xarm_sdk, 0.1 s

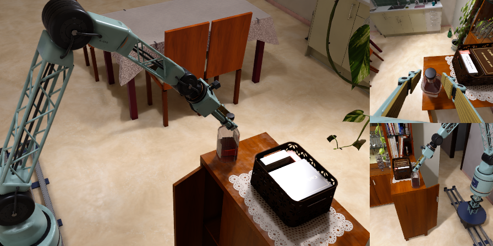R 919 22 1303, 64 1 -77, -15 -98 -14, 72. Camera 166 -1056 2344, 35 69 -63, 89 -45 0
arm.set_servo_cartesian([918.5, 22.2, 1303.4, -169.4, -38.9, -15.6])
arm.set_gripper_position(348)

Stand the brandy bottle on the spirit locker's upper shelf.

arm.set_servo_cartesian([918.4, 22.3, 1295.2, -176.0, -45.3, -4.4])
